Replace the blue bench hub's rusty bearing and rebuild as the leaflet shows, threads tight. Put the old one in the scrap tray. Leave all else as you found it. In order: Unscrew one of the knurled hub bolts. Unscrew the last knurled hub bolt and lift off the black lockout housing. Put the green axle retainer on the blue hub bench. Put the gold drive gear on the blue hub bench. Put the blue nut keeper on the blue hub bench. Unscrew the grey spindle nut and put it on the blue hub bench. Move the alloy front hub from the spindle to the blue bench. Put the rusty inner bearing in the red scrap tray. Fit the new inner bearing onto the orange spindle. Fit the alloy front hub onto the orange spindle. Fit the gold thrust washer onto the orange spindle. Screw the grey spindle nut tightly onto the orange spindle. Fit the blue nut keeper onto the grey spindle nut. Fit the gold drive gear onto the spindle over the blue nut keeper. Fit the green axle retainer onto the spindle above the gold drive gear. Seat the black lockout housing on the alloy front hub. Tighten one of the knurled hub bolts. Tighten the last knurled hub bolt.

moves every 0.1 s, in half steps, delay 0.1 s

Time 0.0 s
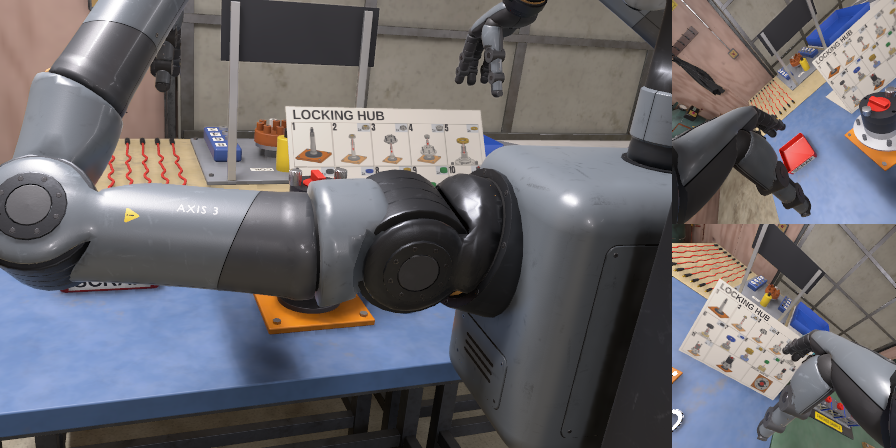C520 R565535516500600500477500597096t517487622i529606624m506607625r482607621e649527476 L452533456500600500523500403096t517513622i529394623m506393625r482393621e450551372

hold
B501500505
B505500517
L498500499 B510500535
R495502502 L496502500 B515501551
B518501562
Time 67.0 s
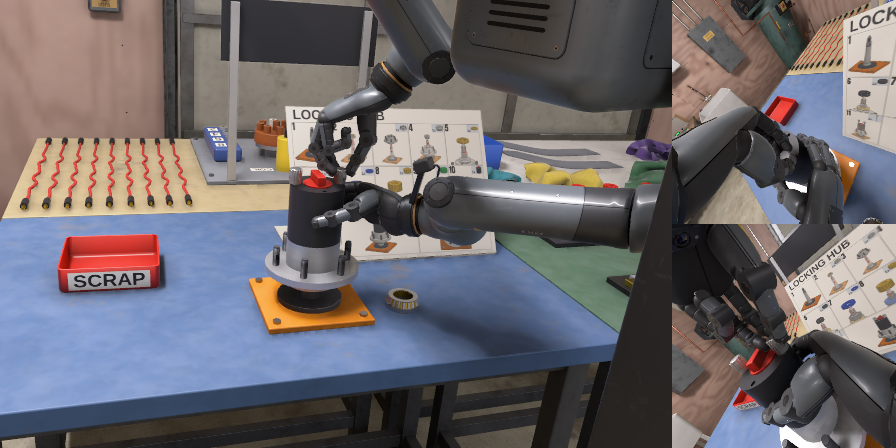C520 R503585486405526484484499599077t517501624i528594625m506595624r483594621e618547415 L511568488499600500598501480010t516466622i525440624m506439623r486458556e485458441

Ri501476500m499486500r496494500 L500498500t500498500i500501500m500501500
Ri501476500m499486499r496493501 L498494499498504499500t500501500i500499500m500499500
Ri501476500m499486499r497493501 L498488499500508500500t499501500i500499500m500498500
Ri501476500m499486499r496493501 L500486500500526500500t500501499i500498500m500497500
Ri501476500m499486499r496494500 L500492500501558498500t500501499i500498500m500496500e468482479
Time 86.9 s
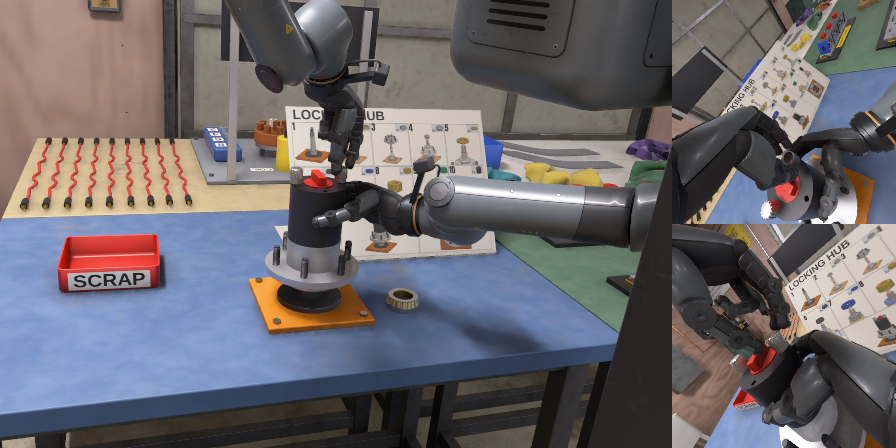C520 R503585486405526484484500599077t517501624i528594624m506595624r483594621e619547416 L511566488500600500460500408024t517474624i525433625m506433624r487459563e459456418

Ri502475500m499486499r495493501 L496500499500610500500
Ri502475500m499486499r495493501 L500500500498612499500
Ri502475500m499486499r495493501 L502500501498612499500
Ri502475500m499486499r495493500 L502500501498610499500
Ri502475500m499486499r495494500 L502500501498610499500
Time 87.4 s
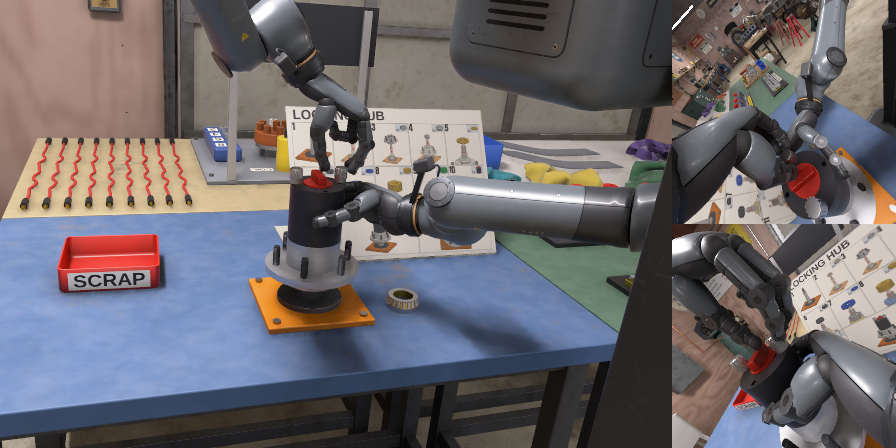C520 R503585486405526484484500599077t517501624i528594624m506595624r483594621e619547416 L510566488500600500401500489024t517474624i525433625m506433624r487460567e460467423

Ri502475500m499486499r495494500 L502500501499610502500
Ri502475500m499486499r495493501 L503500500499610502500
Ri502475500m499486499r495493501 L503500500499610502500
Rt504541495i502475500m499486499r495493501 L503502500499610502500
Ri502475500m499486499r495493501 L503502500499612502500e570510538
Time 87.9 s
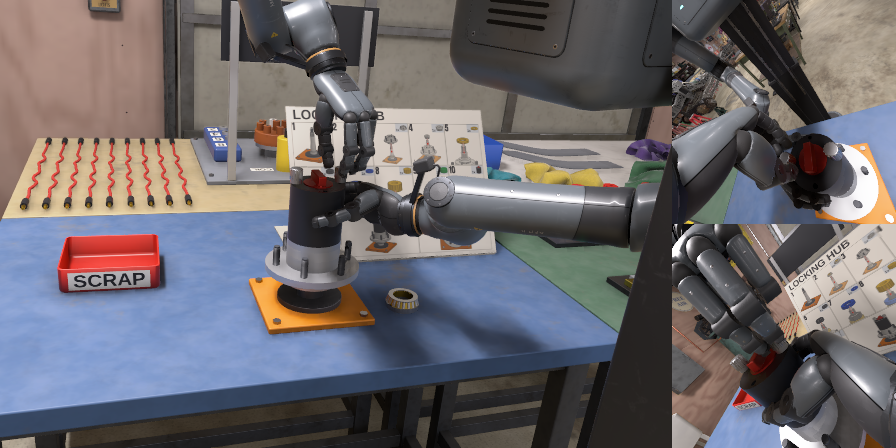C520 R503585486405526484484500599077t517501624i528594624m506595624r483594621e619547416 L510567488500600500440500580025t517474624i525433625m506433624r487460567e479474439

Ri502475500m499486499r495493500 L504500501499612502500
Ri502475500m499486499r495494500 L503500500499610502500e546488520
Ri502475500m499486499r495494500 L503502500499610502500
Ri502475500m499486499r495493501 L503502500500610500500
Ri502475500m499486499r495493501 L501500498502610501500i500499500e512454502
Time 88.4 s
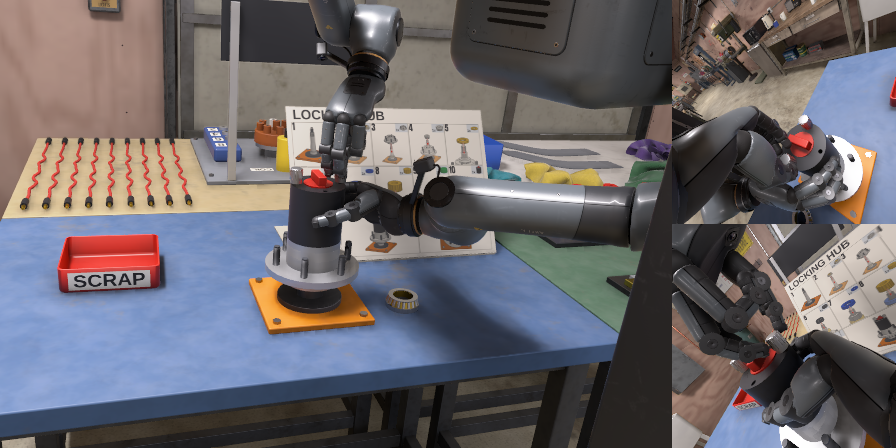C520 R503585486405526484484500599077t517501624i528594624m506595624r483594621e619547416 L510567488500600500539500592024t517474624i525433625m506433624r487460567e493472446

Ri502475500m499486499r495493501 L500502500502610501500i500498500
Ri502475500m499486499r495493501 L500502500499608502500e491462492
Ri502475500m499486499r495494500 L500500500499608502500i500498500
Ri502475500m499486499r495494500 L500502500500608500500
Ri502475500m499486499r495494500 L501502498502608501500m500498501
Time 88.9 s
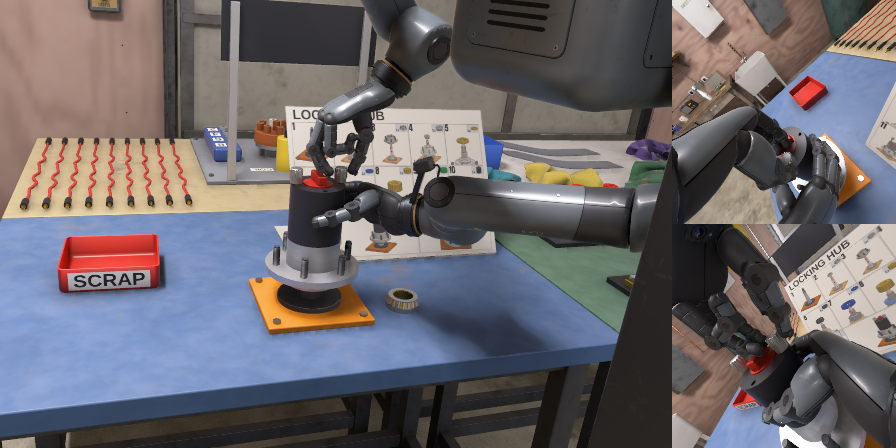C520 R503585486405526484484499599077t517501624i528594624m506595624r483594621e619547416 L510568488500600499599500512024t517474624i525432625m506434624r487460567e492459445

Ri502475500m499486499r495493501 L500502497502606501500
Ri502475500m499486499r495493501 L498502499500598500500m500496502
Ri502475500m499486499r495493501 L498502499500582500500m500496501
Ri502475500m499486499r495493501 L498500499500546500500m500497501
Ri502475500m499486499r495494500 L500500500501514498500m500499500
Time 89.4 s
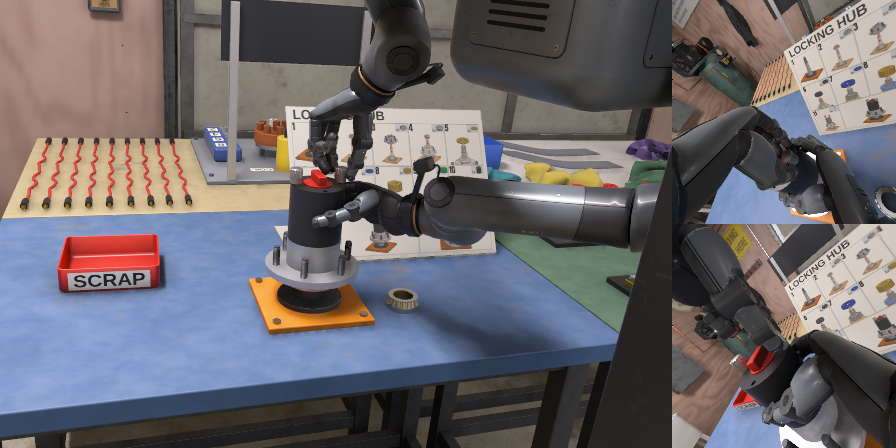C520 R503585486405526484484499599077t517501624i528594624m506595624r483594621e619547416 L510568488500600499567500426025t517474624i525432625m506432625r487460567e489447440

Ri502475500m499486499r495494500 Lm500501500
Ri502475500m499486499r495494500 L500500500500498500500
Ri502475500m499486499r495493501 L500498500t500496500i500503500m500504499
Ri502475500m499486499r495493501 L503496503t500494500i499509500m500506500
Ri502475500m499486499r495493501 L506496505500498500500i499510500
